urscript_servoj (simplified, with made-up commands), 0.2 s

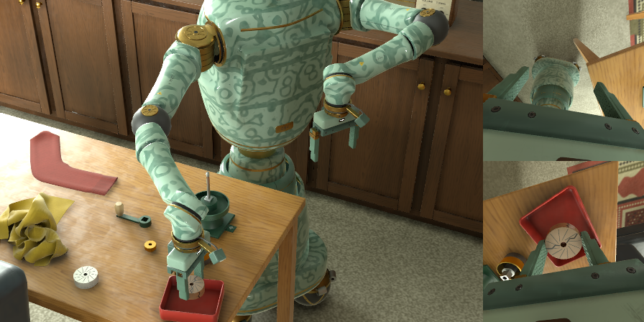R joints 89 50 -84 47 117 -99 -8, 592 -511 70, 1 0 -100, 57 -82 0, 56. L joints 114 12 -105 110 125 -89 121, 397 1 139, -1 0 -100, 0 -100 0, 110. Torso joints 260. Camera 1687 -980 1268, -71 39 -59, 48 87 -1
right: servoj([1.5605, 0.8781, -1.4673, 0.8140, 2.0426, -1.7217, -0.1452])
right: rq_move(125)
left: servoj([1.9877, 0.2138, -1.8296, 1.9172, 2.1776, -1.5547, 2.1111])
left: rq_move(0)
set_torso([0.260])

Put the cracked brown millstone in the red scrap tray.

right: servoj([1.5613, 0.8755, -1.4667, 0.8089, 2.0444, -1.7247, -0.1470])
right: rq_move(154)
